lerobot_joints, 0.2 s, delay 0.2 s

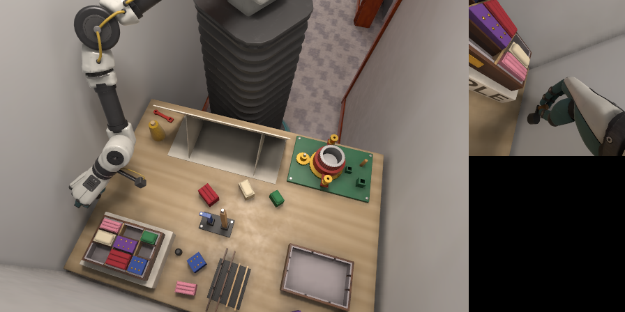R joints -57 76 73 15 -48 106, 108 -807 116, -37 -32 -87, 33 -92 20, 5, tips 16 35 124, 24 55 125, 7 55 125, -10 43 56, -22 42 51. Torso joints 448. Base. Camera 606 -634 953, -34 28 -90, 65 76 -1
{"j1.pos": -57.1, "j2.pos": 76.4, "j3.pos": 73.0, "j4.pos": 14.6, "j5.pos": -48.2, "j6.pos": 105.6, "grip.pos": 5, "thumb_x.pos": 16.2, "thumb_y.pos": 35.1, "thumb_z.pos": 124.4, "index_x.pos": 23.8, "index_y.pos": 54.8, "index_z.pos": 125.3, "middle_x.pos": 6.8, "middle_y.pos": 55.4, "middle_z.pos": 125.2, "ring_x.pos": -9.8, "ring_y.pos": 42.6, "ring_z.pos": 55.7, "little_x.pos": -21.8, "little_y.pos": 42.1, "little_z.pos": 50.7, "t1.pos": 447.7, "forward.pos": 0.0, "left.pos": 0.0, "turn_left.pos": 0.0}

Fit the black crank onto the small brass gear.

{"j1.pos": -27.4, "j2.pos": 66.6, "j3.pos": 69.3, "j4.pos": 12.6, "j5.pos": -70.2, "j6.pos": 70.7, "grip.pos": 0, "thumb_x.pos": 16.3, "thumb_y.pos": 50.2, "thumb_z.pos": 119.3, "index_x.pos": 22.9, "index_y.pos": 49.4, "index_z.pos": 123.3, "middle_x.pos": 5.7, "middle_y.pos": 46.8, "middle_z.pos": 121.4, "ring_x.pos": -9.9, "ring_y.pos": 42.8, "ring_z.pos": 55.4, "little_x.pos": -21.2, "little_y.pos": 41.4, "little_z.pos": 51.3, "t1.pos": 447.6, "forward.pos": 0.1, "left.pos": 0.2, "turn_left.pos": 0.0}
